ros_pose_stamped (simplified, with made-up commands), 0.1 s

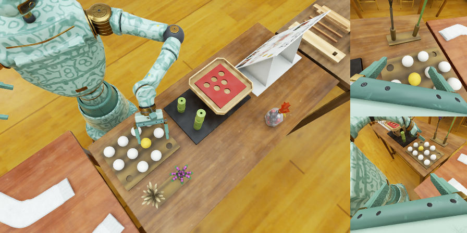R 311 -181 329, 20 71 -68, 97 -25 2, 110. L 590 237 125, 68 -19 -71, -26 -97 1, 110. Base. Camera 847 219 945, -35 16 -92, 43 90 0
right_pose: {position: {x: 0.3106, y: -0.1806, z: 0.3288}, orientation: {x: -0.722, y: -0.563, z: -0.325, w: 0.238}}
right_gripper: {position: 0.1100}
left_pose: {position: {x: 0.5898, y: 0.2367, z: 0.1246}, orientation: {x: 0.916, y: -0.118, z: 0.380, w: 0.052}}
left_gripper: {position: 0.1100}
base: {forward: 0.0000, left: 0.0000, turn_left: 0.000}

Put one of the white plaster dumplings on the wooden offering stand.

right_pose: {position: {x: 0.3105, y: -0.1805, z: 0.3288}, orientation: {x: -0.722, y: -0.563, z: -0.325, w: 0.238}}
left_pose: {position: {x: 0.5945, y: 0.2325, z: 0.1131}, orientation: {x: 0.916, y: -0.118, z: 0.380, w: 0.052}}
left_gripper: {position: 0.0700}
